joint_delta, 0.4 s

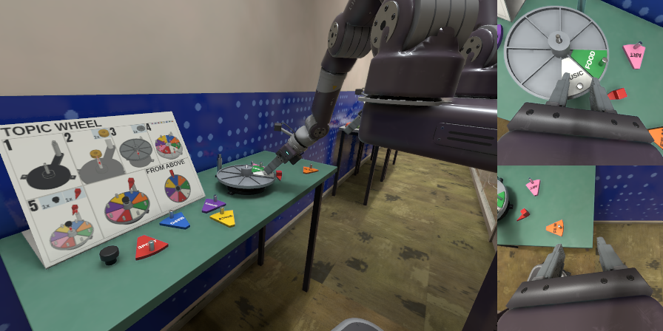R joints 33 25 49 86 89 33 34, 479 -315 186, 54 31 -78, 50 -87 0, 62. L joints -29 34 85 36 90 -34 141, 500 92 71, 57 33 -75, 50 -87 0, 39. Torso joints 784. Base. Camera -139 621 361, 78 -53 -32, -55 -83 3

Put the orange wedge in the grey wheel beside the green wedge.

L499475501518507502490501 B500500500
